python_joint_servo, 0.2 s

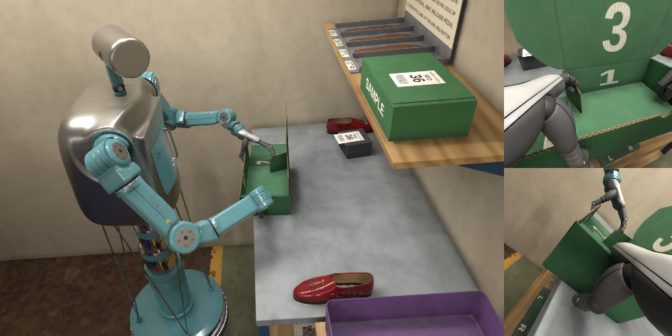R joints 36 20 -44 81 72 -64 -57, 449 -35 873, 2 16 -99, 9 98 16, 30, tips 15 24 124, 21 70 126, 4 69 126. L joints -1 37 -5 110 63 -52 21, 425 222 926, -1 -64 -77, -100 2 0, 96, tips -15 -5 113, 22 -132 105, 4 -128 108. Torso joints 393. Base. Camera 485 -1147 1901, -4 80 -60, 100 -1 -8
right.servo_j([0.632, 0.343, -0.774, 1.406, 1.262, -1.109, -0.986])
right.gripper.move(0.030)
right.move_thumb(0.015, 0.024, 0.124)
right.move_index(0.021, 0.070, 0.126)
right.move_middle(0.004, 0.069, 0.126)
left.servo_j([-0.022, 0.644, -0.083, 1.920, 1.093, -0.907, 0.365])
left.gripper.move(0.096)
left.move_thumb(-0.015, -0.005, 0.113)
left.move_index(0.022, -0.132, 0.105)
left.move_middle(0.004, -0.128, 0.108)
torso.move(0.393)
base.move(0.000, 0.000, 0.000)

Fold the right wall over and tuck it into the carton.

right.servo_j([0.626, 0.335, -0.778, 1.378, 1.260, -1.097, -1.008])
right.move_index(0.021, 0.069, 0.125)
right.move_middle(0.005, 0.069, 0.126)
left.servo_j([-0.013, 0.643, -0.086, 1.911, 1.098, -0.916, 0.370])
left.gripper.move(0.095)
left.move_thumb(-0.015, -0.008, 0.113)
left.move_index(0.010, -0.131, 0.104)
left.move_middle(0.011, -0.126, 0.110)
